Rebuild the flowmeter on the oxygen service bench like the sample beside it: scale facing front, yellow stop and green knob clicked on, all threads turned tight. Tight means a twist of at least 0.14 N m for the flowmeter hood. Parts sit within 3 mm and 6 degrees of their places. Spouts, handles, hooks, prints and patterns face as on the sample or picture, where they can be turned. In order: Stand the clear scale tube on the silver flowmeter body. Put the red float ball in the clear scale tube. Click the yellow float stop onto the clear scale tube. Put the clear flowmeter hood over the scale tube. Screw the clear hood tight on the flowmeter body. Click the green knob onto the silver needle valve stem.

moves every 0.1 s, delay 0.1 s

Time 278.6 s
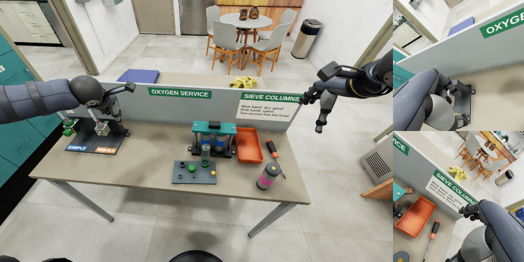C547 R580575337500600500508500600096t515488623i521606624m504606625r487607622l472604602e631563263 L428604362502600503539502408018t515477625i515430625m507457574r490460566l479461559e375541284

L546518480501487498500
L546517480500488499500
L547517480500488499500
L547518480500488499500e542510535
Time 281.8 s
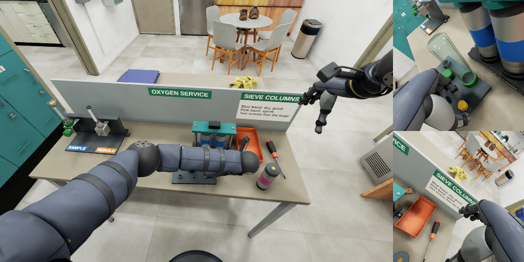C547 R580575337500600500508500600096t515488623i521606624m504606625r487607622l472604602e631563263 L517655334504599510594500465018t515477625i515430625m507457574r490460566l479461559e463589309

hold
L500500500
hold
Lt500494500i500504500
Li500505500
Lt500493500
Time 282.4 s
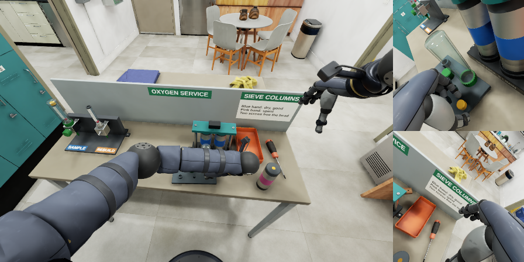C547 R580575337500600500508500600096t515488623i521606624m504606625r487607622l472604602e631563263 L517655334504599510594500465017t515476625i515431625m507457574r490460566l479461559e463590308

Lt500494500i500505500
Lt500494500i500505500
Lt500494500i500505500
Lt500498499i500501499
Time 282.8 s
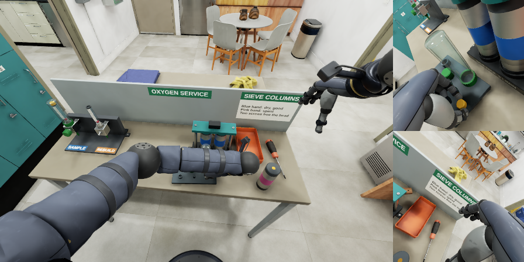C547 R580575337500600500508500600096t515488623i521606624m504606625r487607622l472604602e631563263 L517655334504599510594500465006t515468625i515437626m507457574r490460566l479461559e463590308

Lt501493498i501506498m500500499r500500499l500500499
Lt501488496i502511496m500500497r500500497l500500497
Lt501485495i502515496l501500497
Lm500500497r500500497
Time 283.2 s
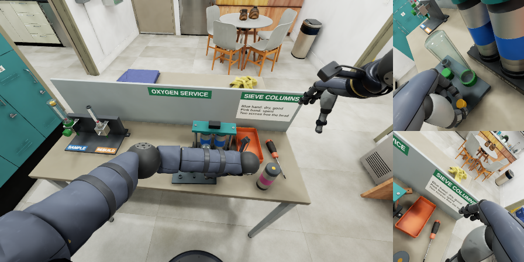C547 R580575337500600500508500600096t515488623i521606624m504606625r487607622l472604602e631563263 L517655334504599510594500465004t515466625i515438625m507457573r490460565l478461558e463590308

Lm500500497r500500497l501499498
Li502514495m500500497l501499498
Lm500500497r500500497l500500498
Lm500500497r500500497l500500498
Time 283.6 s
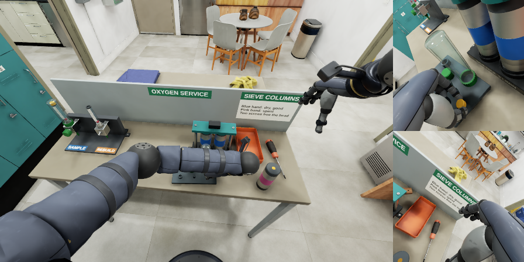C547 R580575337500600500508500600096t515488623i521606624m504606625r487607622l472604602e631563263 L517655334504599510594500465003t515466624i515438626m507457569r490460561l479460555e463590308

L499498500
L499491500500501500500m500500497r500499497l500499498
L498482500500502500500
L493474502500503500500
